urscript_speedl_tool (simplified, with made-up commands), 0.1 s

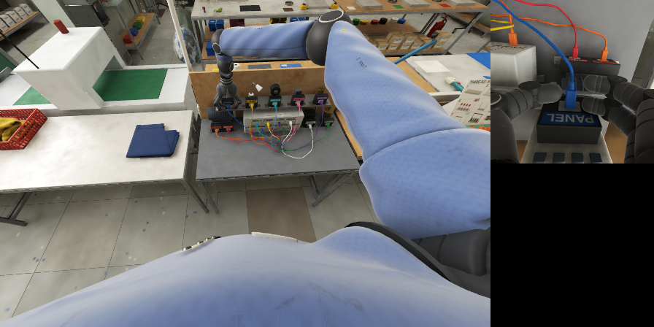R -106 677 800, -5 100 3, -99 -5 -10, 25, tips 0 -24 158, 15 23 160, -15 23 160. Base. Camera 877, 0 86 52, 100 0 0

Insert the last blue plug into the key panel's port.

speedl(in_tool([0.023, 0.005, -0.067, 0.00, 0.00, 0.00]), a=5)
rq_move(214)
set_thumb([0.000, 0.000, 0.000])
set_index([0.000, 0.000, 0.000])
set_middle([0.000, 0.000, 0.000])
set_base([0.000, 0.000, 0.00])
